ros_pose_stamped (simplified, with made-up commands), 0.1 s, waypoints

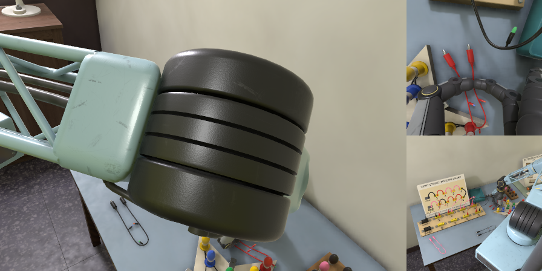R 495 -443 4, 10 11 -99, 92 -39 5, 0, tips 0 -12 157, 30 119 162, 0 6 160, -30 123 159. Base. Camera -15 -559 751, 70 36 -61, 52 -85 9
pose: {position: {x: 0.4950, y: -0.4434, z: 0.0038}, orientation: {x: -0.831, y: -0.552, z: -0.070, w: 0.018}}
gripper: {position: 0.0000}
thumb: {thumb_x: 0.0000, thumb_y: -0.0121, thumb_z: 0.1574}
index: {index_x: 0.0303, index_y: 0.1192, index_z: 0.1618}
middle: {middle_x: 0.0000, middle_y: 0.0056, middle_z: 0.1600}
ring: {ring_x: -0.0303, ring_y: 0.1226, ring_z: 0.1587}
base: {forward: 0.0000, left: 0.0000, turn_left: 0.000}

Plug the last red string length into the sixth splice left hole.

pose: {position: {x: 0.4956, y: -0.4433, z: 0.0017}, orientation: {x: -0.832, y: -0.550, z: -0.067, w: 0.018}}
thumb: {thumb_x: 0.0000, thumb_y: 0.0046, thumb_z: 0.1467}
index: {index_x: 0.0303, index_y: 0.1151, index_z: 0.1655}
middle: {middle_x: 0.0000, middle_y: -0.0209, middle_z: 0.1403}
ring: {ring_x: -0.0303, ring_y: 0.1171, ring_z: 0.1630}
base: {forward: 0.0008, left: 0.0000, turn_left: 0.000}
